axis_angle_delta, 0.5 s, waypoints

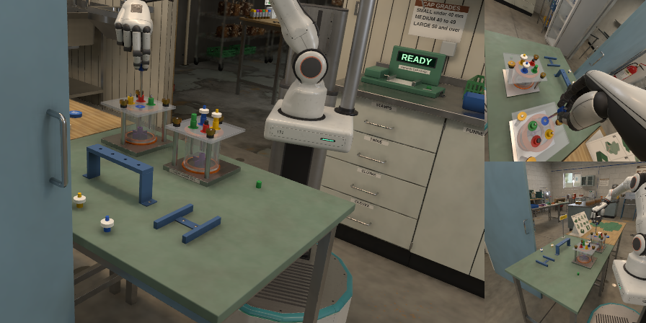R 279 -520 289, 1 2 -100, 94 35 2, 8, tips 21 52 176, 34 81 178, 8 80 177, -14 61 79, -31 59 72. Base. Camera 1745 91 611, -92 -16 -37, -21 97 11

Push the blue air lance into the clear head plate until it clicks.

position: 0.0 0.0 -1.2; gripper: 0.0; thumb: 0.3 1.5 -0.5; index: -0.2 -1.1 -0.4; middle: 0.0 -0.5 -0.2; ring: 0.0 0.0 0.0; little: 0.1 0.0 0.0
base: 0.1 0.0 0.0
